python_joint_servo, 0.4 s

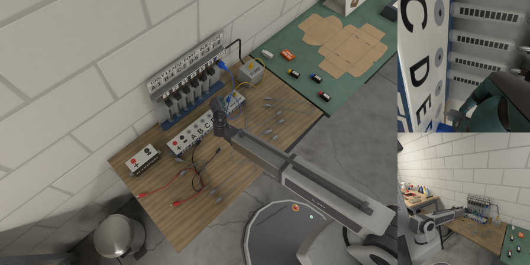R joints -16 71 216 -78 -43 28, 846 58 866, 28 -81 -52, 95 29 7, 0, tips 17 43 122, 15 66 123, 7 33 71, -8 29 64, -17 31 56. Torso joints 696. Base. Camera 305 491 1949, 38 -20 -90, -50 -87 -2
arm.servo_j([-0.275, 1.246, 0.216, -1.358, -0.758, 0.487])
arm.gripper.move(0.000)
arm.move_thumb(0.017, 0.043, 0.122)
arm.move_index(0.015, 0.066, 0.123)
arm.move_middle(0.007, 0.033, 0.071)
arm.move_ring(-0.008, 0.029, 0.064)
arm.move_little(-0.017, 0.031, 0.056)
torso.move(0.696)
base.move(0.000, 0.000, 0.000)

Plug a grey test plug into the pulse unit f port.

arm.servo_j([-0.271, 1.233, 0.212, -1.389, -0.732, 0.565])
arm.move_thumb(0.018, 0.066, 0.111)
arm.move_index(0.018, 0.045, 0.117)
arm.move_middle(0.007, 0.033, 0.069)
arm.move_ring(-0.009, 0.029, 0.063)
arm.move_little(-0.017, 0.031, 0.057)
